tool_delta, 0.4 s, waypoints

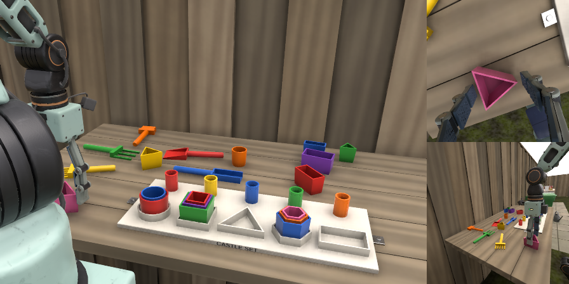R -304 393 671, -1 100 0, 92 0 -38, 80. Base. Camera 1202, 0 39 92, 100 -1 0

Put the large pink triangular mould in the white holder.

R500500499500500498480 B500500500
